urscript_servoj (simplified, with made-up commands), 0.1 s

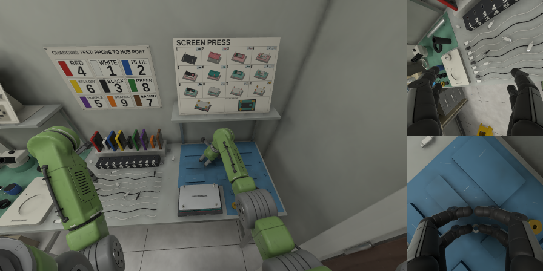R joints -14 22 45 32 43 -97 80, 661 7 27, 23 30 -93, 80 -60 0, 1, tips 18 -11 129, 18 6 128, -18 13 131, -18 -12 131. L joints 34 -28 95 65 114 132 162, 417 505 223, 19 47 -86, -26 -82 -50, 126, tips 18 74 147, 18 -74 146, -18 -74 146, -18 74 147. Torso joints 662. Base. Camera 117 4 715, 74 3 -68, 4 -100 0
right: servoj([-0.2434, 0.3772, 0.7786, 0.5503, 0.7500, -1.6845, 1.3979])
right: rq_move(252)
right: set_thumb([0.018, -0.011, 0.129])
right: set_index([0.018, 0.006, 0.128])
right: set_middle([-0.018, 0.013, 0.131])
right: set_ring([-0.018, -0.012, 0.131])
left: servoj([0.5849, -0.4866, 1.6538, 1.1278, 1.9972, 2.3106, 2.8207])
left: rq_move(0)
left: set_thumb([0.018, 0.074, 0.147])
left: set_index([0.018, -0.074, 0.146])
left: set_middle([-0.018, -0.074, 0.146])
left: set_ring([-0.018, 0.074, 0.147])
set_torso([0.662])
set_base([0.000, 0.000, 0.0000])

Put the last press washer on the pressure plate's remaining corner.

right: servoj([-0.2860, 0.2695, 0.9043, 0.6001, 0.8292, -1.8061, 1.3751])
right: rq_move(251)
right: set_thumb([0.018, -0.011, 0.130])
right: set_index([0.018, 0.009, 0.129])
right: set_middle([-0.018, 0.009, 0.129])
right: set_ring([-0.018, -0.008, 0.129])
left: servoj([0.5855, -0.4873, 1.6537, 1.1287, 1.9979, 2.3103, 2.8206])
left: set_middle([-0.018, -0.074, 0.147])
set_base([0.000, 0.000, 0.0002])
